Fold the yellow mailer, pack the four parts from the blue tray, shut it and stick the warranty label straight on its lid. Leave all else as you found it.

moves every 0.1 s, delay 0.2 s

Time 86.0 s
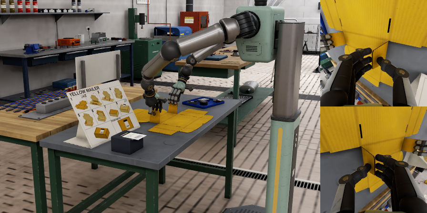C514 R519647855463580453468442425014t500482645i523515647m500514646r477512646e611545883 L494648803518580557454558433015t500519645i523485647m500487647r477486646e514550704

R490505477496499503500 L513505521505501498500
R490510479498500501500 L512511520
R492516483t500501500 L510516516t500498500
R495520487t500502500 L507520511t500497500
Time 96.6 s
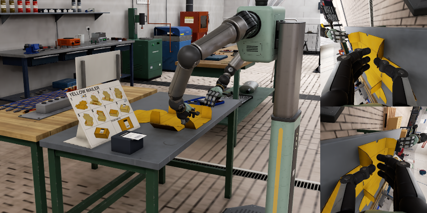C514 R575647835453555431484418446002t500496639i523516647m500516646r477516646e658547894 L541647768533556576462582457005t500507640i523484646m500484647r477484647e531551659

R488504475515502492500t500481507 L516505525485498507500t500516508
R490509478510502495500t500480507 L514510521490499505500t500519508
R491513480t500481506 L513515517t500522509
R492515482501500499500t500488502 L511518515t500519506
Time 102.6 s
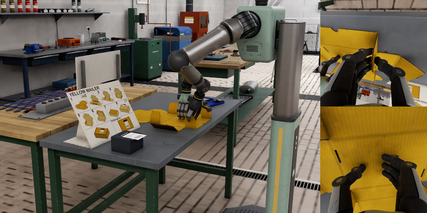C514 R537662824497600494452493412038t500471645i523528647m500528647r477528646e589548863 L542652778477590536446519418000t500509645i523493646m500493646r477494647e520559688

L488497509489499484500
L487498508489499484500
Rt500496502 L487499508488499484500
L486501509488499484500e495493533
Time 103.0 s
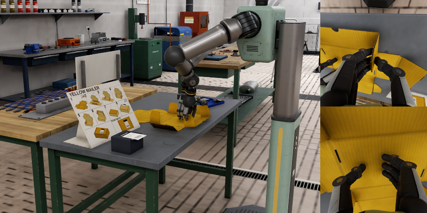C514 R537662824497600494453493412038t500472645i523528647m500528647r477528646e589548863 L538651781498598521450517415000t500508645i523493646m500493646r477493647e517555699

L487502509489499484500e496491535
Rt500495502 L487504508489499485500e499495536
L487505508490499486500e502499537
L487507508494500493500
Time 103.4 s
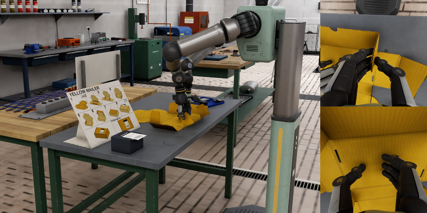C514 R537662824496600494453493412038t500471645i523528647m500528647r477528646e589548863 L534651783518598507454514413000t500508645i523494646m500493646r477493647e515552709

L486510509497500501500i500506498r500514494
L486513508499500506500
Rt500494502 L486516507500501508500t500483492r500517492
L488518506500501508500
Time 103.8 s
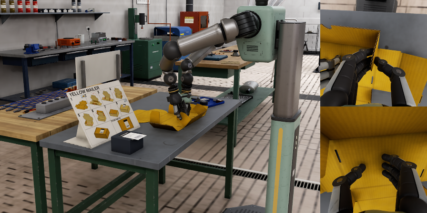C514 R537662824496600494453493412038t500471645i523528647m500528647r477528646e589548863 L529654787524597498454510412000t500507644i523494645m500493646r477491649e516552722

L490519506500500507500t500487494i500505498m500509496r500515492
Lt500495498i500502499m500503499r500506497
L499505501502499502500t500501500i500499500m500500501r500500499
L501498499503499500500m500499500r500500499
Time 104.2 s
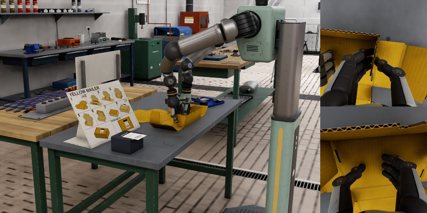C514 R537662824496600494453493412039t500471645i523528647m500528647r477528646e589548863 L525658789518598497453506412000t500507644i523494645m500492646r477490649e517553726

Rt500494501 L501493498503500498500t500501500r500500499
L496484501503500498500i500499500m500499499r500499500
L488473506503499497500t500502500i500497500m500498500r500497500
R503508500t500494502 L482466509504499497500t500507500i500493500m500493500r500494500
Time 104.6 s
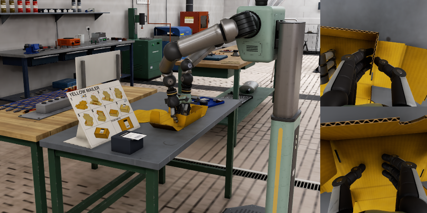C514 R537662824497600494453493412039t500471645i523528647m500528647r477528646e589548863 L525657788520598501454510412001t500509644i523492646m500491647r477489649e516553723

L478467510504499497500t500512500i500488500m500491500r500491498
L472474512503499497500t500514501i500487501m500489500r500490498
L466482514t500510501i500491501e499481522
L463489516501500498500r500496499e502479532
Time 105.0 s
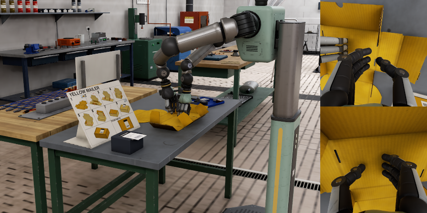C514 R537662824496600494453493412039t500470644i523528647m500528647r477528646e589548863 L516643792524597506456517412015t500517644i523484646m500484646r477483648e514547720

L460492517501500499500t500502500r500499500
L460495516501500499500
L464496514501500499500e520495553
Rt500494503 L474495510e518494541
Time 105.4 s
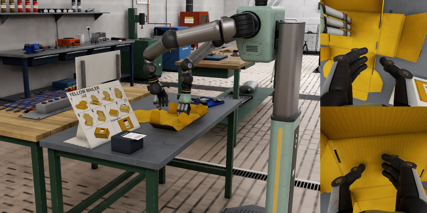C514 R537662824497600494453493412039t500470644i523528647m500528647r477528646e589548863 L500639799527596508457519412029t500524645i523478647m500478647r477477647e514539732

L487495505e510497520
Re502503500 Le504501504
hold
hold
